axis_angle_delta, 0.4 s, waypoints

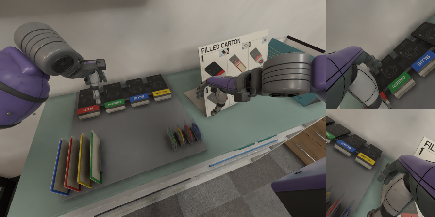R 410 -269 158, 9 11 -99, 99 6 10, 65, tips 15 6 124, 24 85 126, 6 88 125, -10 40 66. L 569 70 183, 4 3 -100, -99 16 -3, 96, tips 15 10 124, 24 -104 125, 6 -105 125, -10 -40 66. Base. Head -19 49. Camera 167 -25 488, 62 -21 -76, -32 -95 0

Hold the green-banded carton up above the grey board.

right position: 4.6 5.4 -3.8; rotation: 0.65 -0.63 0.41 16.2; gripper: 3.0; thumb: 0.0 1.8 0.0; index: 0.0 -2.0 0.0; middle: 0.0 -2.0 0.0; ring: 0.0 0.0 0.0
left position: 1.3 -0.3 -4.9; rotation: 0.14 -0.23 -0.96 16.4; thumb: 0.0 0.0 0.0; index: 0.0 0.0 0.0; middle: 0.0 0.0 0.0; ring: 0.0 0.0 0.1
base: 0.0 0.0 0.0
